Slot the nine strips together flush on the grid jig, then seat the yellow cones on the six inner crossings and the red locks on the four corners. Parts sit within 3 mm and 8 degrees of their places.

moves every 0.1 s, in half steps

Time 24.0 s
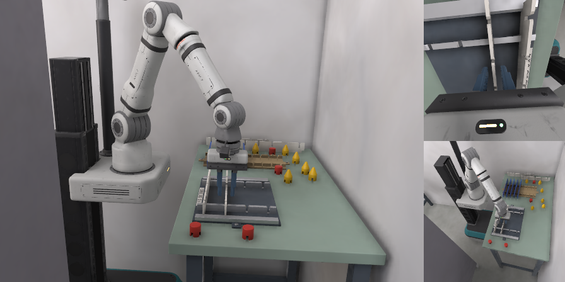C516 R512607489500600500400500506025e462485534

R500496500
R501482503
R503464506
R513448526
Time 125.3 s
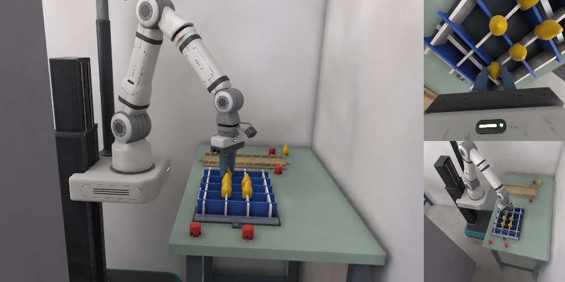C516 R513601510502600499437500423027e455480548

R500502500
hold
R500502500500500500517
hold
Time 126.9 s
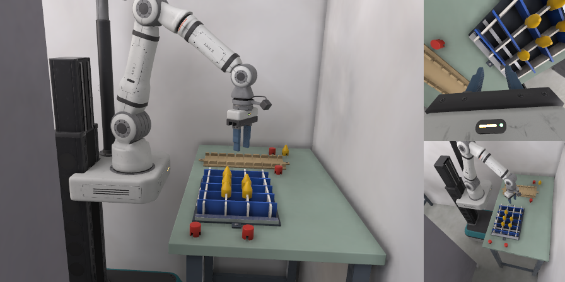C516 R527584530501600499439500421044e450478556

R572502607502496501500
R573500608
R573500608501496498500
R573502608
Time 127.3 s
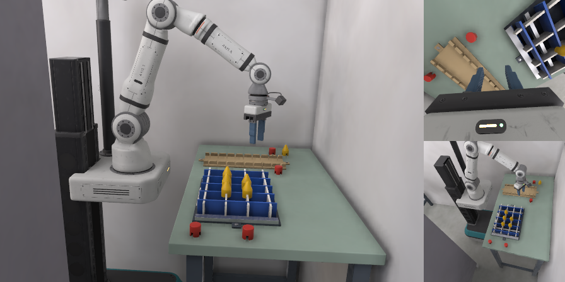C516 R542584553501600499440500420044e459480560

R572502607503496499500
R573502608
R573500608502496501500
R573500608
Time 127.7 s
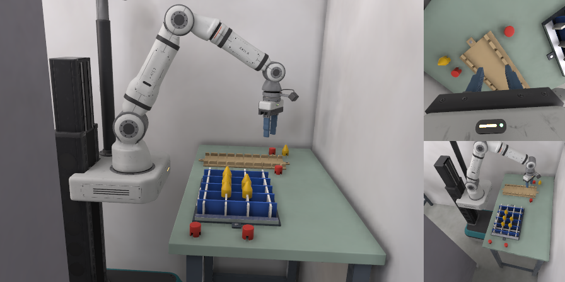C516 R555583573500600500442500418044e472485567

R573500605501496498500
R573502605
R571502604503498499500
R562512592502498501500
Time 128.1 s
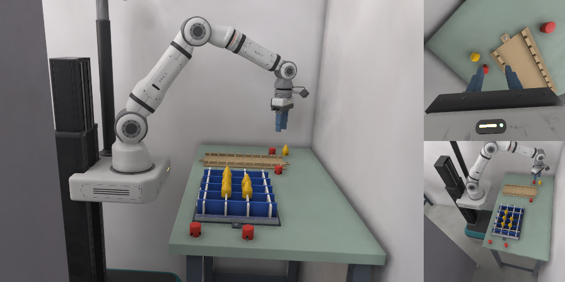C516 R571584598500600500444500417044e485493577

R551524576
R534548552501498498500
R521566531
R509560512
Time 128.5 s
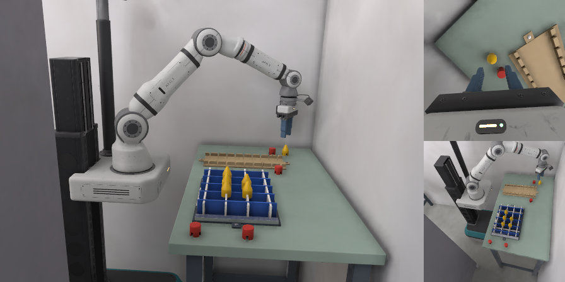C516 R578594607500600500445500417044e494502583

R502542504
R500520500
hold
hold
R498498499
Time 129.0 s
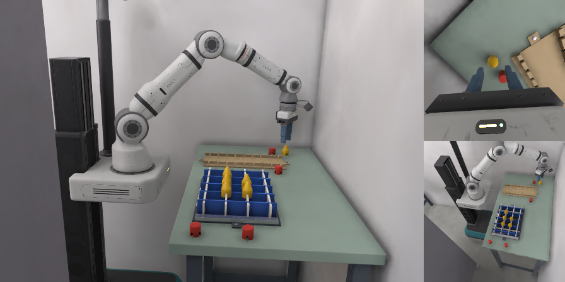C516 R578598608501600500445501417044e496504584

R500502500
R502514501
R505526503
R504538505
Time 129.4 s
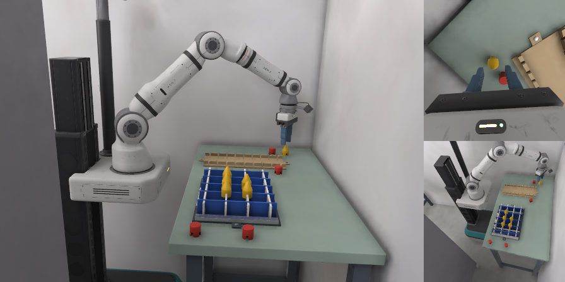C516 R579601608501600500445501417044e497505584

R502542504
R500540500
R500530500
R500516500
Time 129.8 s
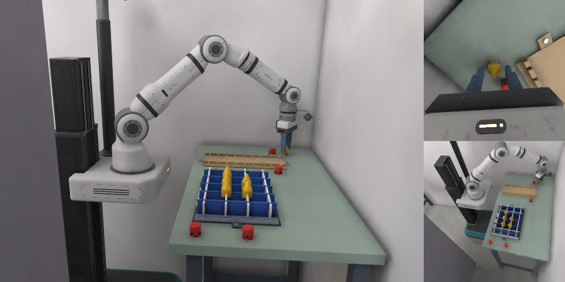C516 R579609608501600500445501417044e500508585

hold
hold
hold
R498500499500500500460
R498500499500500500460
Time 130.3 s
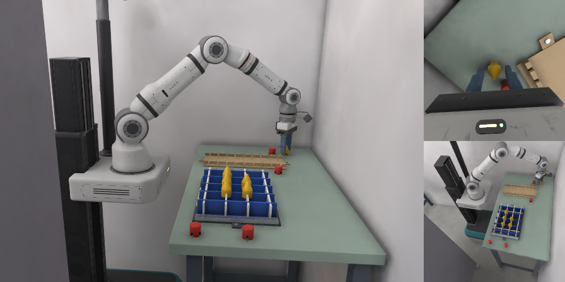C516 R579610608501600500445501417044e500508585

R500498500500500500460
R500498500500500500460
R500500500
hold
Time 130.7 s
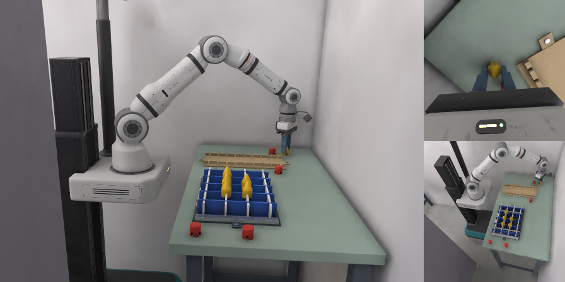C516 R579609608501600500445501417027e500508585

R500492500
R499476497
R494454487
R483434469500502500500
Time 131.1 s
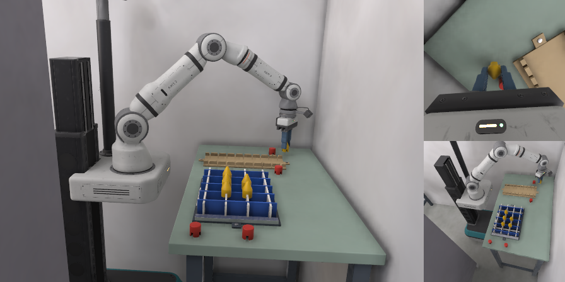C516 R578603606501600500445501417027e498506584

R471428443500504500500
R456436416500506500500
R446454399499508502500
R442468389499510502500
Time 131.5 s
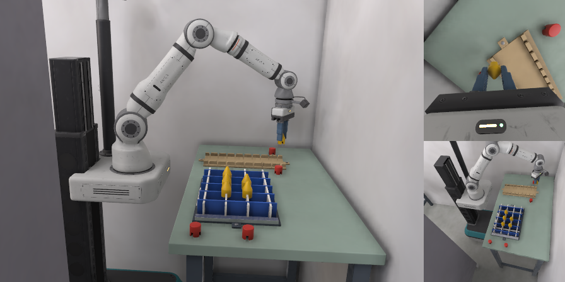C516 R569591589501600501441501420027e487495575

R441480387499510502500
R438488385500508500500
R438492385500508500500
R439496386499508502500
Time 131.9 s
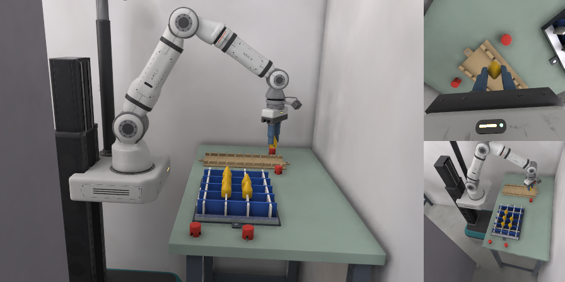C516 R556589565501600501436502424027e476487565

R440500384499508502500
R440500384497508501500
R438500385497508501500
R438500385499508502500
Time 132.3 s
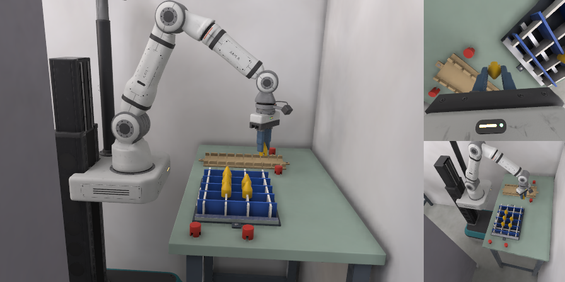C516 R544589541501600501431501427027e467483557

R440500384500508500500
R440502384500508500500
R443508392497508501500
R451518406
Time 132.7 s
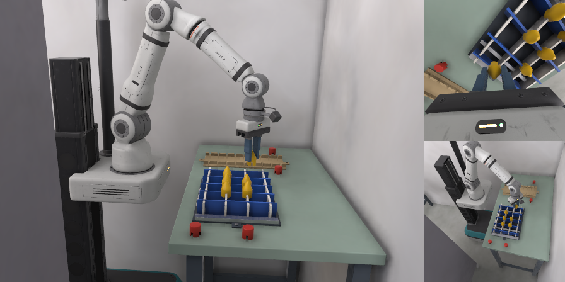C516 R532590517501600501427501431027e461481550

R464526430
R479530460
R492524482
hold
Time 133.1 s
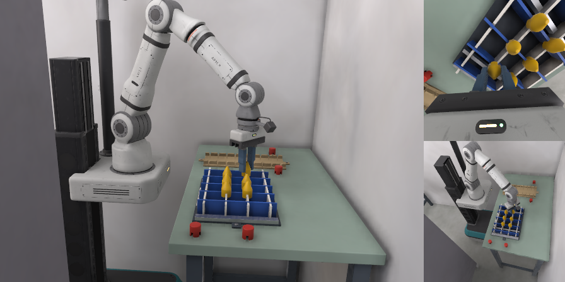C516 R528596510500600500427500431027e462482546

hold
hold
R500504500499500497500
R501510498499498497500
R500514500
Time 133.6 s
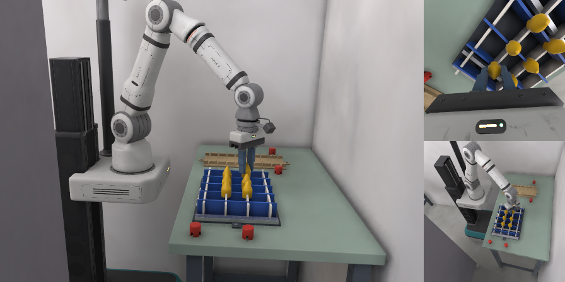C516 R528597510502600500428501431027e462483546

R500516500
R500518500
R500516500
hold
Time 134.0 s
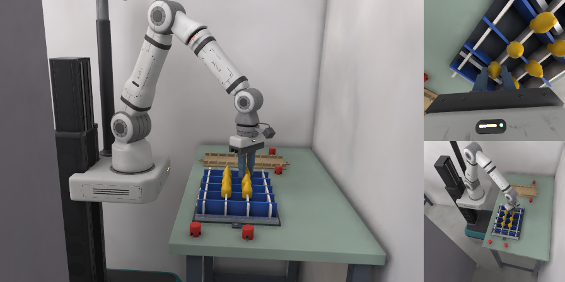C516 R528600510502600500428501431027e464483545

hold
R500502500500500500517
hold
hold
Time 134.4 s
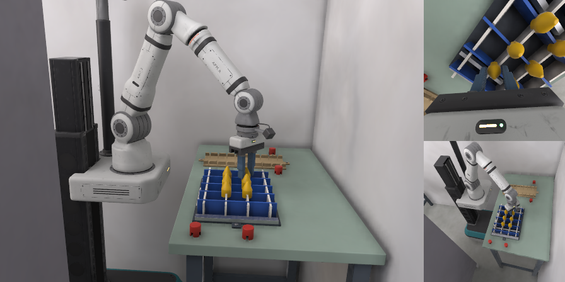C516 R528601510502600500428501431036e464483545

hold
R500498500
R500484500
R499464497
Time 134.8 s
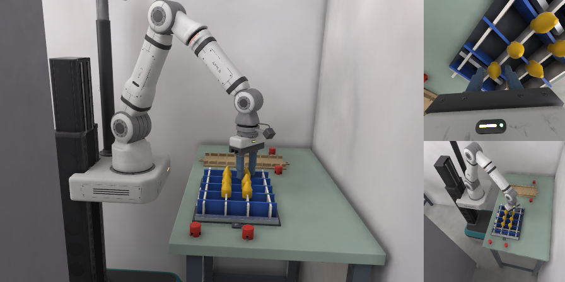C516 R528600510502600500428501431044e464483545

R494440490
R489426480
R478438462
R465460440
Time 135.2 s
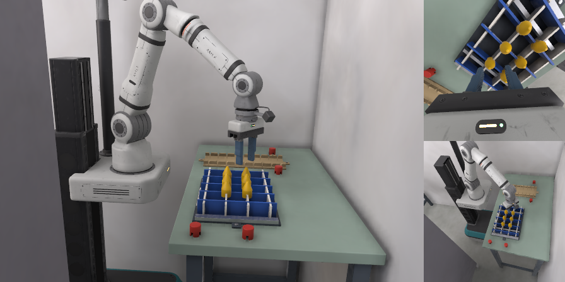C516 R525587505502600500428501431044e457480547

R452482416
R443494399
R435500393
R435502390
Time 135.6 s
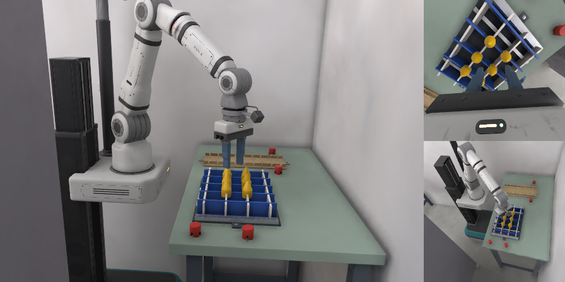C516 R514584486502600500428502431044e454481541

R434500387499500502500
R435500385
R436500388501500503500
R437504394
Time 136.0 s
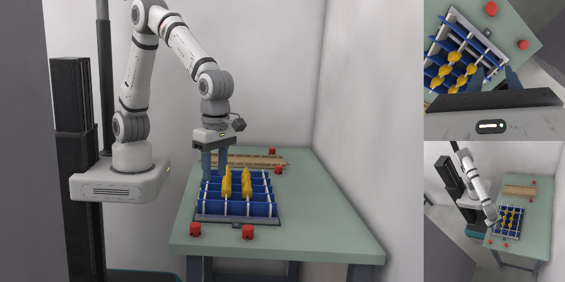C516 R501584462501600501428501431044e453484530

R447514409
R457528426
R472550449
R483566469
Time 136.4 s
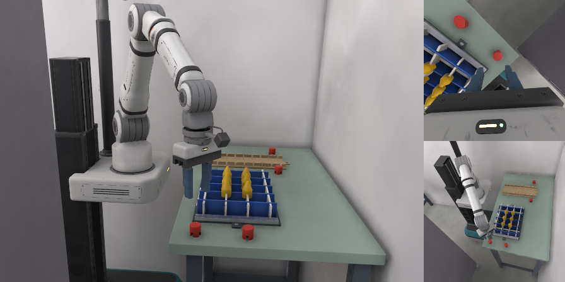C516 R492590446501600501428501431044e453489519

R492562486
R498542496
R500520500
hold
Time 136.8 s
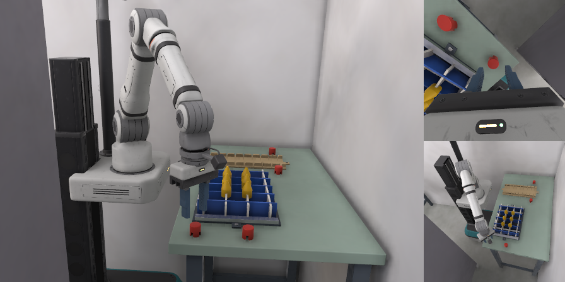C516 R491599444501600501428501431044e454492514

R500500500
hold
R500504500
R501522503
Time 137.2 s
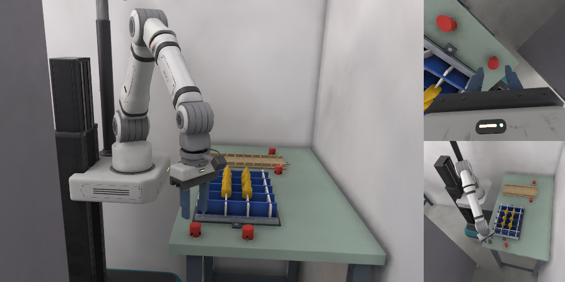C516 R491600444501600500428501431044e454492514

R502540504499500502500
R503550502
R504546500500500500500
R500526500
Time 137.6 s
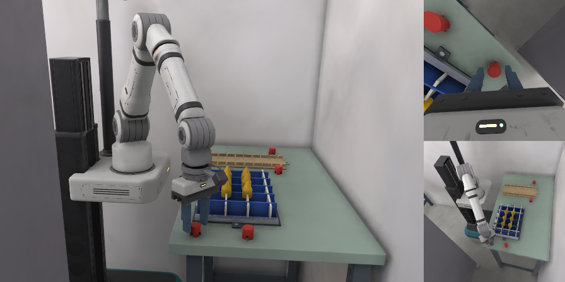C516 R491610445500600500428500431044e457495511

R500510500
hold
hold
R500498500500500500460
R499498502500500500460
